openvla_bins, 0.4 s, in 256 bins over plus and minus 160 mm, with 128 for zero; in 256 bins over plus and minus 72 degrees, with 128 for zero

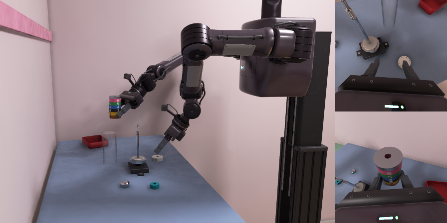R -220 8 1351, -61 66 -43, -66 -14 74, 47. L -32 147 1293, -61 75 25, 18 -18 97, 66. Base. Camera 452, 1 -98 -18

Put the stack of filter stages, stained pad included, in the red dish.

94 148 179 128 142 131 87 130 137 168 131 134 143 154 128 128 128
